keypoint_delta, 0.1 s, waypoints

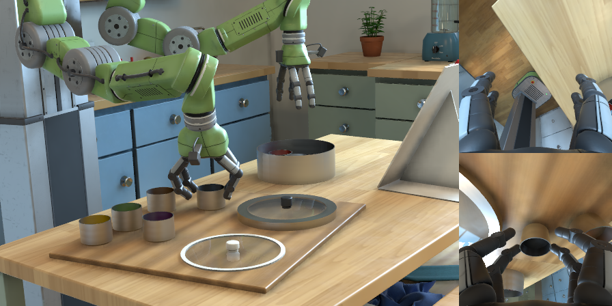R -59 397 1436, 4 95 31, -99 -1 15, 60, tips 18 -38 139, 18 38 139, -18 33 148, -18 -34 148. L 160 318 2018, 0 100 0, 27 0 -96, 126, tips 18 74 147, 18 -74 147, -18 -74 147, -18 74 147. Base. Camera 446, -1 22 98, 100 5 0

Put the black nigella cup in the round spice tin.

R500447499505499501496500501t500500501i500500500m500491499r500509499 L500500500 B500500500
